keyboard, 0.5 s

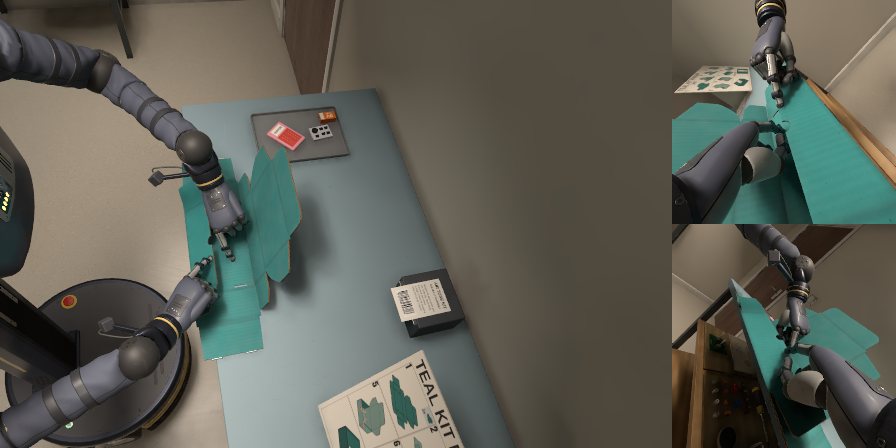R -147 1003 381, 36 84 41, 26 -51 82, 0, tips 33 78 95, 31 119 117, 5 40 64, -10 38 58, -22 38 55. L -106 1000 530, 30 95 5, -30 4 95, 0, tips 33 -78 95, 28 -110 121, 6 -40 64, -10 -38 59, -22 -38 55. Camera 1873, 12 86 49, 99 -14 0

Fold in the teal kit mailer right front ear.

R> index -2 -8 2
